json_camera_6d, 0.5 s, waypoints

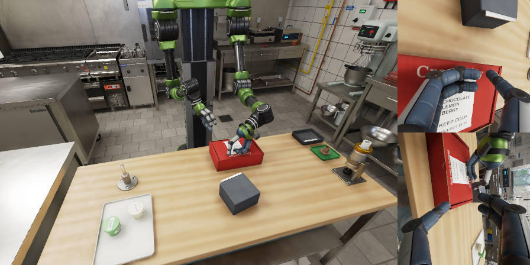R 66 -34 956, 52 80 -31, 9 -42 -90, 50, tips 0 -34 145, 12 33 147, -12 33 146. L 186 106 875, -31 94 13, -87 -22 -43, 17, tips 0 50 146, 12 15 123, -12 16 122. Base. Camera 672, -1 -81 -58
{"right": {"position": [0.066, -0.034, 0.956], "rotation": [0.852, -0.437, 0.289, 0.093, -0.416, -0.905], "gripper": 0.050, "thumb": [0.000, -0.034, 0.145], "index": [0.012, 0.033, 0.147], "middle": [-0.012, 0.033, 0.146]}, "left": {"position": [0.186, 0.106, 0.875], "rotation": [0.376, 0.248, -0.893, -0.874, -0.225, -0.430], "gripper": 0.017, "thumb": [0.000, 0.050, 0.146], "index": [0.012, 0.015, 0.123], "middle": [-0.012, 0.016, 0.122]}, "base": [0.000, 0.000, 0.000]}

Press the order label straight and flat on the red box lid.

{"right": {"position": [0.020, -0.052, 0.952], "rotation": [0.853, -0.434, 0.289, 0.094, -0.417, -0.904], "gripper": 0.050, "thumb": [0.000, -0.034, 0.145], "index": [0.012, 0.033, 0.146], "middle": [-0.012, 0.033, 0.146]}, "left": {"position": [0.182, 0.097, 0.893], "rotation": [0.375, 0.248, -0.893, -0.874, -0.226, -0.430], "gripper": 0.020, "thumb": [0.000, 0.049, 0.146], "index": [0.012, 0.015, 0.122], "middle": [-0.012, 0.010, 0.128]}, "base": [0.000, 0.000, 0.000]}
